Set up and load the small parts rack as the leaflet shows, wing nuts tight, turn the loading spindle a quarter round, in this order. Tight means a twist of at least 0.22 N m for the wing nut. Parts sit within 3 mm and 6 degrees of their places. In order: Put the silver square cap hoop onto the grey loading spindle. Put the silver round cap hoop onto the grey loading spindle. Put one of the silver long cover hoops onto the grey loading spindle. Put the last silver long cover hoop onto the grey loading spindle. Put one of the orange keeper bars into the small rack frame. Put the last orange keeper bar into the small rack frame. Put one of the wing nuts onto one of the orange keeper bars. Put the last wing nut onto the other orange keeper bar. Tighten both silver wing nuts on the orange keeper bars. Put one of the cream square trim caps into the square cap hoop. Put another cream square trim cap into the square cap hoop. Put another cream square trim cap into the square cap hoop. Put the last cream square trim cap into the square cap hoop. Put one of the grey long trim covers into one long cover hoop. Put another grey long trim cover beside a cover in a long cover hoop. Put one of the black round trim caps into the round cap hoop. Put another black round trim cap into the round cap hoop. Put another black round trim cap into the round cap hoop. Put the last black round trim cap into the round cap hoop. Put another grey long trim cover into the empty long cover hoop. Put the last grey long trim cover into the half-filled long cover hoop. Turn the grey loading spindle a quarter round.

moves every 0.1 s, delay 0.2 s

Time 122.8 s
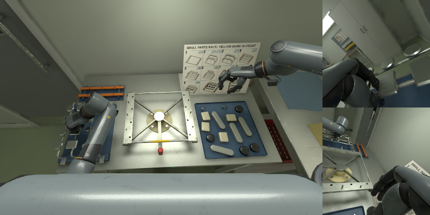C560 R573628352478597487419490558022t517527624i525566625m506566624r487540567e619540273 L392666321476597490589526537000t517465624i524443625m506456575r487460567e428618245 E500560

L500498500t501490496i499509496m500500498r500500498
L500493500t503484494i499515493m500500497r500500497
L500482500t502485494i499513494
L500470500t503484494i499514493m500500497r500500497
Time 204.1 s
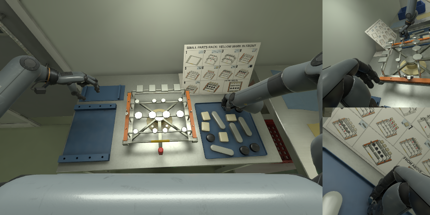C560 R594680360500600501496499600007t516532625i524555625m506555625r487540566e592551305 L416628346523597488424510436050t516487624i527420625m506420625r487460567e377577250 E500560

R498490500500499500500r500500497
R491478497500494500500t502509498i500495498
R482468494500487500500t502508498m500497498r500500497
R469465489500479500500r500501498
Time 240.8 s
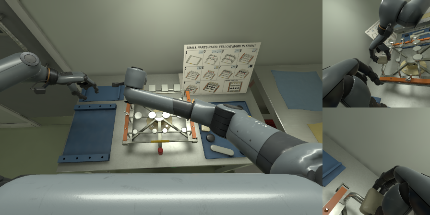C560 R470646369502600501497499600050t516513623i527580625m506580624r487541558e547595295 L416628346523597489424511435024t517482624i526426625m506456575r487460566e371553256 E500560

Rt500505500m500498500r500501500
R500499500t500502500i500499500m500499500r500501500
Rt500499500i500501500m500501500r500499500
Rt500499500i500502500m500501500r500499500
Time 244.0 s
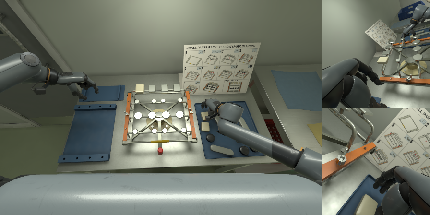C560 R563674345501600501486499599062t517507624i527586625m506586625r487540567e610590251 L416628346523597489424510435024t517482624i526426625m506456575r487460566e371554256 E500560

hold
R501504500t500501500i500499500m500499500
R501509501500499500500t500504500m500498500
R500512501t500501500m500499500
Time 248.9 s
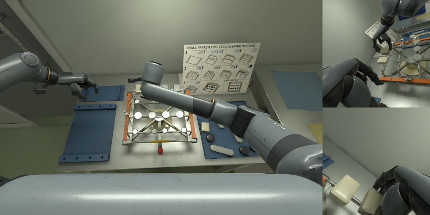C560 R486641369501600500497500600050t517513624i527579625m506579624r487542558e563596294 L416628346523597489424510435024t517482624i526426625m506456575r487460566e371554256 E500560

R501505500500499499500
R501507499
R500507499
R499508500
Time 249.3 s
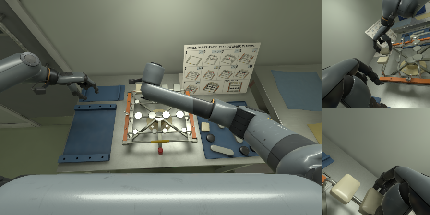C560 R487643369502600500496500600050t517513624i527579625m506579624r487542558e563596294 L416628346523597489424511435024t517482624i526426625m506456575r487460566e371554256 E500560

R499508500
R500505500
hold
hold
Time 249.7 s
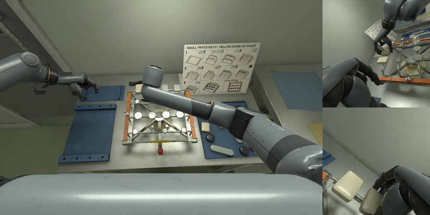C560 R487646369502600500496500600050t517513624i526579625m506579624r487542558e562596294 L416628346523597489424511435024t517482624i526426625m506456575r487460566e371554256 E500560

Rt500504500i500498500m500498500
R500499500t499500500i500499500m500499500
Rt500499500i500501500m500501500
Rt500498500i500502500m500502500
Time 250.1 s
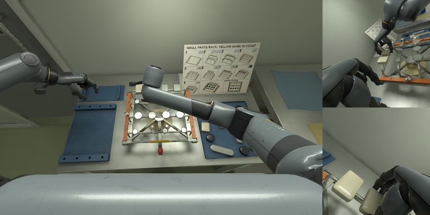C560 R487646369502600500496500600051t517512624i527579625m506579624r487542558e562596293 L416628346523597489424510435024t517482624i526426625m506456575r487460566e371554256 E500560

Rt501498500i500503500m500503500
R500499499t500497500i500503500m500503500
R500494499t500497500i500505500m500505500r500499503
R502488500r500499505
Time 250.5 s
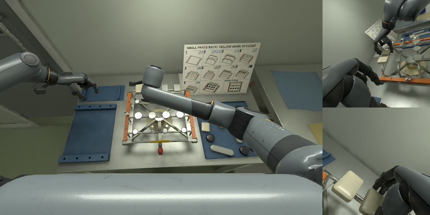C560 R487646369502600500496500600055t517510624i527582625m506581624r487542558e562596293 L416628346523597489424510435024t517482624i526426625m506456575r487460566e371554256 E500560

R509482499500497500500r500499506
R518479496500493500500r500499505
R535485492500487500500e543493493
R549494490500481500500r500500502e557490485
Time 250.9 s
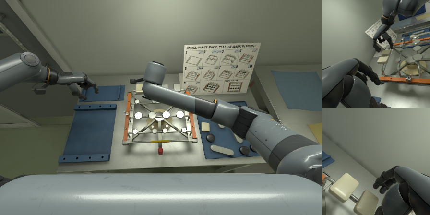C560 R489640369502600501493500600062t516508624i527586625m506586624r487541564e565596294 L416628346523597489424511435024t517482624i526426625m506456575r487460566e371554256 E500560

R557502488500478500500e562486478
R560505487499477500500e561480473
R561507486499477501500e557472472
R560507487499476501500
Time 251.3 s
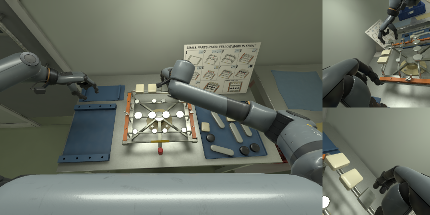C560 R509638364502600502466499594062t516507624i527586625m506586624r487540566e586591288 L416628346523597489424511435024t517482624i526426625m506456575r487460566e371553256 E500560

R559508487499476500500
R560511487499477500500
R558517487499478501500
R556522488499478501500
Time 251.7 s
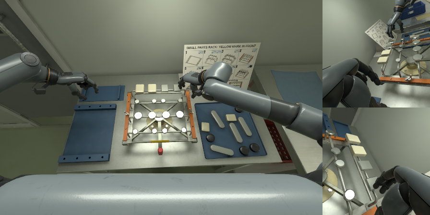C560 R535641358502600501435500576062t516507624i527586625m506586624r487540566e608578277 L416628346523597489424511435024t517482624i526426625m506456575r487460566e371554256 E500560

R556527489500479500500
R555529490500480500500
R554530489499479500500
R552528489499479501500
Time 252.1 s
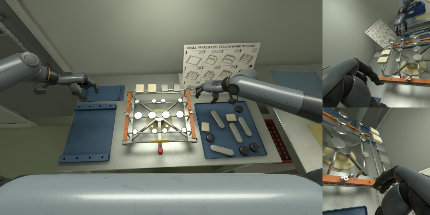C560 R559651353502600502415500552062t516507624i527586625m506586624r487540566e617564272 L416628346523597489424511435024t517482624i526426625m506456575r487460566e371554256 E500560

R552529488499479501500
R552530488500479500500
R551529488500480499500
R547526489500482499500
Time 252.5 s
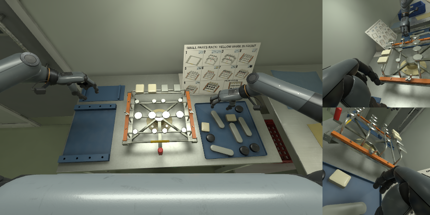C560 R581663348500600501403500523062t516507624i527586625m506586624r487540566e616569270 L416628346523597489424511435024t517482624i526426625m506456575r487460566e371554256 E500560

R535520492500486499500
R523514495499490499500
R511506498
hold
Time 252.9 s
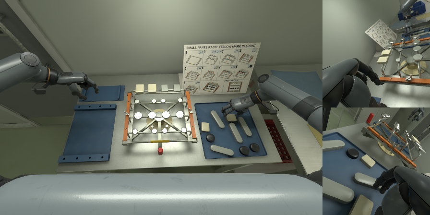C560 R599673343500600501400500500062t516507624i527586625m506586624r487540566e610577274 L416628346523597489424510435024t517482624i526426625m506456575r487460566e371554256 E500560

hold
R501500500500500500500
hold
hold
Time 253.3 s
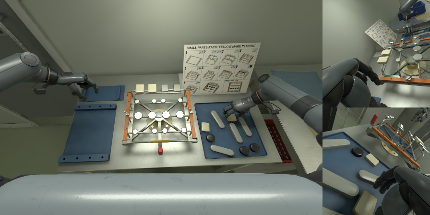C560 R601674343501600501400501497062t516507624i527586625m506586624r487540566e608578276 L416628346523597489424510435024t517482624i526426625m506456575r487460566e371554256 E500560

R498504500
R497509500501499499500
R497512500
R499513500
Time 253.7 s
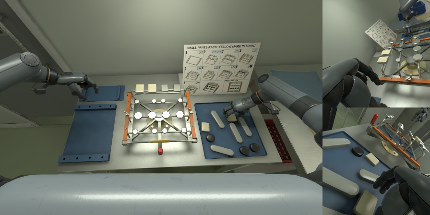C560 R600675343501600501400501497062t516507624i527586625m506586624r487540566e608579276 L416628346523597489424510435024t517482624i526426625m506456575r487460566e371554256 E500560

R500512500
R500509500
R500505500
R500501500500500500500
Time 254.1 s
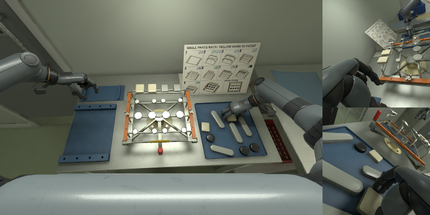C560 R600681343501600501400501496062t516507624i527586625m506586624r487540566e604582278 L416628346523597489424510435024t517482624i526426625m506456575r487460566e371554256 E500560

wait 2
Rt500502500i500497500m500497500
Rt500504500i500495500m500495500
hold
Rt500504500i500495500m500495500
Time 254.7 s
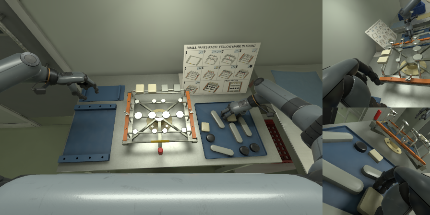C560 R600681344501600501400501496062t516507624i527586625m506586624r487540566e603583279 L416628346523597489424511435024t517482624i526426625m506456575r487460566e371554256 E500560

Rt500504500i500495500m500495500
Rt500504500m500495500
Rt500499500i500495500m500500501
Ri500495500m500501500
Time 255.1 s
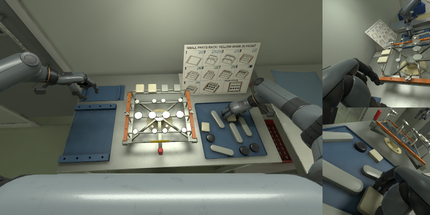C560 R600681344501600501400501496053t516511624i527581625m506579624r487540566e603583279 L416628346523597489424511435024t517482624i526426625m506456575r487460566e371554256 E500560

Ri500495500
Rt500501500i500499500m500499500
Rt501506500i500499500m500497500
Rt501508500i500497500m500496500r500500497
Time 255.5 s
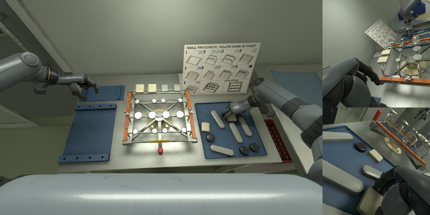C560 R600681344501600501400501496052t516510624i526578625m506578625r487540566e603583279 L416628346523597489424511435024t517482624i526426625m506456575r487460566e371554256 E500560

Rm500497499
R501495500t500507499i500496499m500496499r500500497
R499487500500501500500i500495499r500500497e512489494
R491475503500505500500r500500497
R480466506500510500500i500496500
R465464509500517500500r500500497
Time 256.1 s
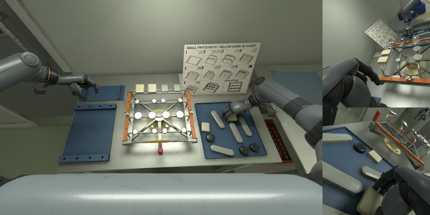C560 R600678343501600501400501497050t516511623i526577624m506577624r487540563e606581278 L416628346523597489424510435024t517482624i526426625m506456575r487460566e371554256 E500560

R453467512500522500500
R446470514500525500500e513477493
R445472515500526500500r500501499
R448473515500525501500
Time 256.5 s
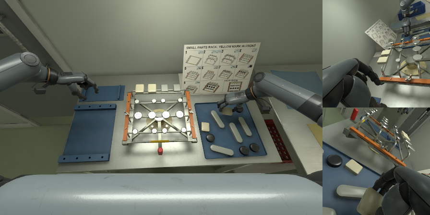C560 R586664348502600501402502520050t516511623i526577625m506577624r487540559e615571271 L416628346523597489424510435024t517482624i526426625m506456575r487460566e371554256 E500560

R450474514500524501500
R450475513500523501500e497504503
R449474513500523501500e493519502
R447476514501525500500e487530505
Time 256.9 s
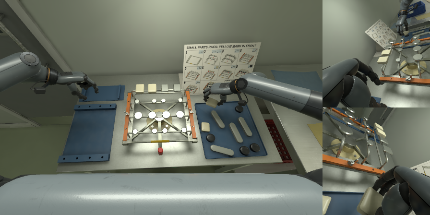C560 R563652354502600500416502554050t516511623i526577625m506577624r487541558e617563271 L416628346523597489424510435024t517482624i526426625m506456575r487460566e371553256 E500560

R445479516501527500500e478539511
R441485518501528500500e466545517
R439492518501529500500e454546523
R439498518501530499500e445542526
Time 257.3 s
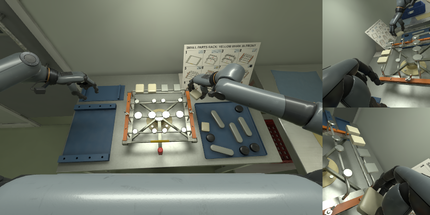C560 R540642360501600499441501581050t516511623i526577625m506577624r487541558e611574274 L416628346523597489424510435024t517482624i526426625m506456575r487460566e371553256 E500560

R440501517500529499500e438535528
R449501513500524499500e443523524
R463502509501517499500e456513517
R480502505501510499500
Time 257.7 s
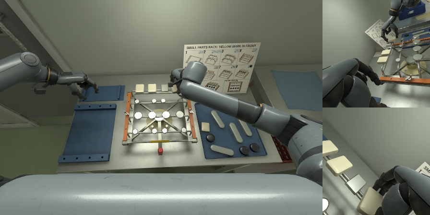C560 R515640367500600499479501598050t516511623i526577625m506577624r487541558e589592285 L416628346523597489424510435024t517482624i526426625m506456575r487460566e371553256 E500560

R493501501
R499500500500501500500
hold
R500500500
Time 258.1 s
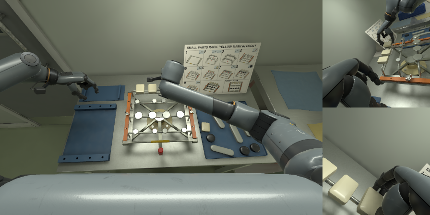C560 R504641370501600500496500600050t516511623i526577625m506577624r487541558e577595290 L416628346523597489424511435024t517482624i526426625m506456575r487460566e371553256 E500560

R500502500501500500500
R501504500502500499500
R501506500
R501507500
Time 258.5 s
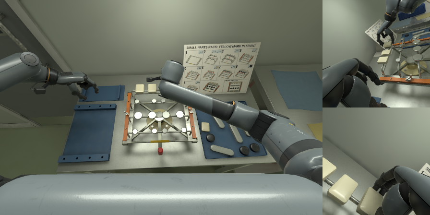C560 R504641370501600501497499600050t516511623i526577625m506577624r487541558e577595290 L416628346523597489424510435024t517482624i526426625m506456575r487460566e371553256 E500560

R500508500
R500509500
R500507500
Rt501507500r500501500
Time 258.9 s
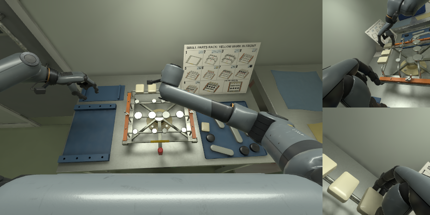C560 R504644370501600502497498600050t516511623i526577625m506577624r487541558e576596289 L416628346523597489424510435024t517482624i526426625m506456575r487460566e371553256 E500560

hold
hold
Rt501504500i500498500m500498500
R500499500t499500500i500500501m500500501r500499500
Rt500499500i500501500m500501500
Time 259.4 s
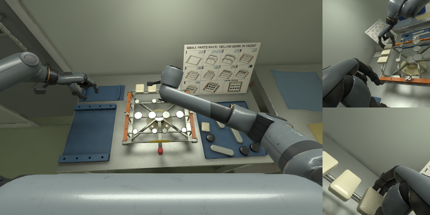C560 R504646370501600502497498600050t516511623i526577625m506577624r487542558e576597289 L416628346523597489424510435024t517482624i526426625m506456575r487460566e371553256 E500560

R500499500t500498500i500502500m500502500
Rt500498500i500502499m500502499
R500499500t500497500i500503500m500503500
R500494500t500496500i501507500m500507500r500499503
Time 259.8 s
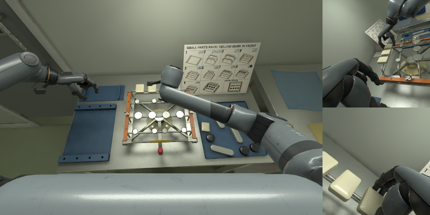C560 R504646370501600502497498600053t516509623i526579625m506579625r487541558e576597289 L416628346523597489424511435024t517482624i526426625m506456575r487460566e371553256 E500560

R501488499500499500500t500499500m500506500r500499505
R505483497500494500500t501500500r500499506
R509481494500487500500i500501500r500500505
R515488489500478500500e534485494
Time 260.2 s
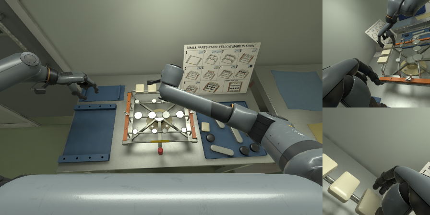C560 R504643370501600502496498600062t516506623i527585625m506585625r487540561e577596289 L416628346523597489424510435024t517482624i526426625m506456575r487460566e371553256 E500560

R520496485500471500500t500501500r500500502e541480490
R523501484499467501500
R523502484499466501500r500500501
R522502483499466501500
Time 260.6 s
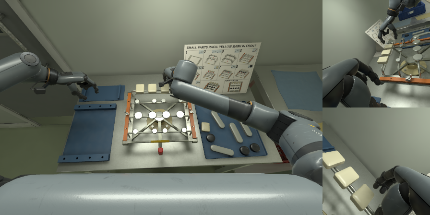C560 R510638366502600503466498594063t517507623i527586625m506586625r487540566e590590286 L416628346523597489424511435024t517482624i526426625m506456575r487460566e371553256 E500560

R521502483499466500500
R522502484499465500500
R523503484499466500500
R523502484499466501500
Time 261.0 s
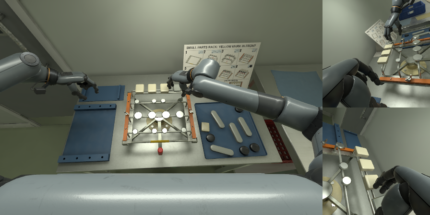C560 R519639358501600502425499566062t517507623i527586625m506586625r487540567e604577283 L416628346523597489424511435024t517482624i526426625m506456575r487460566e371553256 E500560

R523503483499465500500
R522502484499466500500
R521501484499465501500
R521501483499465500500
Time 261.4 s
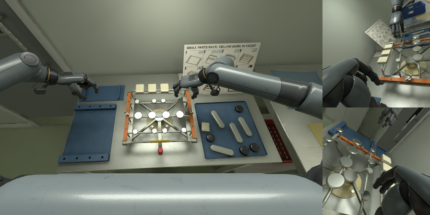C560 R529640351500600502402500521062t517507623i527586625m506586625r487540567e609566284 L416628346523597489424511435024t517482624i526426625m506456575r487460566e371553256 E500560

R521503483499465500500
R521504484499466500500
R522507483499466499500
R523516483499466499500
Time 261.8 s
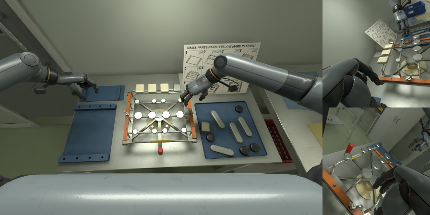C560 R538641344499600502405500470062t517507623i527586625m506586625r487540567e608566285 L416628346523597489424511435024t517482624i526426625m506456575r487460566e371553256 E500560

R522528483499465499500e488509510
R522540483499465499500e485513510
R522548484500466499500e484517508
R521551483500467499500
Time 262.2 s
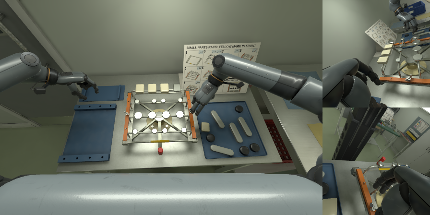C560 R547647337499600501431500428062t517507623i527586625m506586625r487540567e605568288 L416628346523597489424510435024t517482624i526426625m506456575r487460566e371553256 E500560

R519548484500469499500
R515537487500475499500
R510524492501484499500
R505512496501492499500
